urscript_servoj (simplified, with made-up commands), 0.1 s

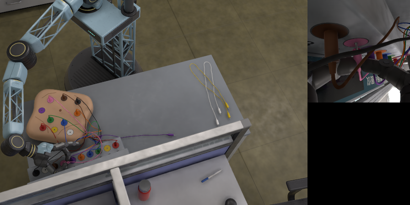R joints -3 97 94 49 -48 78 -161, 738 571 125, -48 60 -64, -85 -51 16, 4, tips 0 -15 157, 30 95 176, 0 12 160, -30 94 176. Torso joints 544. Base. Camera 952 1186 1811, -39 -28 -88, -67 74 6
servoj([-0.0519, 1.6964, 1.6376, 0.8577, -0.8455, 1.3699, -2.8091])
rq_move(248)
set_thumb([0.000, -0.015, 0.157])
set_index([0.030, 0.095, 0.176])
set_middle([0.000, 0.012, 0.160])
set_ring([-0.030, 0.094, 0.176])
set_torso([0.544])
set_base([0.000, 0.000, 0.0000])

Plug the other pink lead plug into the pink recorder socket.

servoj([-0.0457, 1.6981, 1.6379, 0.8654, -0.8472, 1.3645, -2.8129])
rq_move(255)
set_thumb([0.000, -0.005, 0.152])
set_middle([0.000, -0.005, 0.149])
set_base([0.000, 0.000, -0.0004])
